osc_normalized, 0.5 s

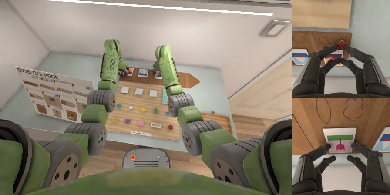R 709 -106 23, 34 -4 -94, 13 99 0, 51, tips 18 -34 146, 18 33 146, -18 23 144, -18 -23 145. L 683 174 37, 18 -2 -98, 13 99 0, 17, tips 18 16 147, 18 -17 147, -18 -8 144, -18 5 144. Base. Head 0 60. Camera 100 1 684, 50 0 -87, 0 -100 0

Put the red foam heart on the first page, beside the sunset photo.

[0.000, 0.000, 0.000, 0.000, 0.000, 0.000, 0.44, 0.000, 0.000, 0.000, 0.000, 0.000, 0.000, 0.000, 0.000, 0.000, 0.000, 0.000, 0.000, 0.005, -0.005, -0.010, 0.000, 0.000, 0.000, 0.96, 0.000, 0.000, 0.000, 0.000, 0.000, 0.000, 0.000, 0.000, 0.000, 0.000, 0.000, 0.000, 0.000, 0.000, 0.000, 0.000, 0.000]
